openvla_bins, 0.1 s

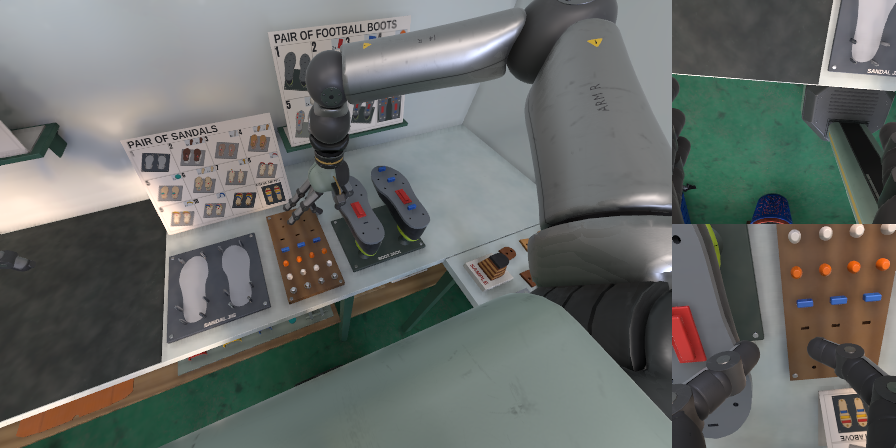R -19 -44 629, -3 61 80, -94 26 -23, 32, tips 0 -26 145, 23 102 129, 0 23 146, -23 101 130. L -539 79 349, 0 60 80, 93 -29 22, 126, tips 0 76 145, 23 -74 147, 0 -74 147, -23 -74 147. Base. Head -21 53. Camera 661, 0 -60 -80

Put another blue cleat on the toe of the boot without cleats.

110 131 127 128 128 128 64 128 128 128 128 128 128 128 128 128 128 129 128 128 128 128 128 128 128 255 128 128 128 128 128 128 128 128 128 128 128 128 128 128 128 128 128
